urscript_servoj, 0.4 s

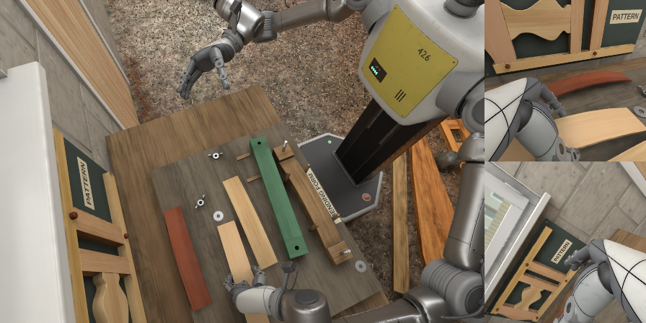R joints 32 43 -4 121 -133 61 -66, 638 -137 334, 43 90 -10, 85 -44 -28, 104, tips 9 -10 133, 25 112 135, 7 113 135, -11 113 131. L joints 37 53 -29 71 -91 50 -171, 720 295 70, -3 -54 -84, -100 5 1, 34, tips 13 -14 134, 16 -81 135, 7 -47 73, -11 -44 65. Torso joints 688. Base. Camera 719 318 835, -16 -40 -90, -92 39 -1
servoj([0.5510, 0.7544, -0.0648, 2.1132, -2.3217, 1.0663, -1.1466]) # right
rq_move(0) # right
set_thumb([0.009, -0.010, 0.133]) # right
set_index([0.025, 0.112, 0.135]) # right
set_middle([0.007, 0.113, 0.135]) # right
set_ring([-0.011, 0.113, 0.131]) # right
servoj([0.6443, 0.9328, -0.4978, 1.2312, -1.5947, 0.8786, -2.9826]) # left
rq_move(173) # left
set_thumb([0.013, -0.014, 0.134]) # left
set_index([0.016, -0.081, 0.135]) # left
set_middle([0.007, -0.047, 0.073]) # left
set_ring([-0.011, -0.044, 0.065]) # left
set_torso([0.688])
set_base([0.000, 0.000, 0.0000])

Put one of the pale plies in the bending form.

servoj([0.7335, 1.0175, -0.4918, 1.3052, -1.5805, 0.9713, -2.8665]) # left
rq_move(209) # left
set_thumb([0.014, -0.030, 0.132]) # left
set_index([0.018, -0.067, 0.133]) # left
set_middle([0.007, -0.048, 0.068]) # left
set_ring([-0.011, -0.045, 0.061]) # left
set_base([0.000, 0.000, 0.0001])
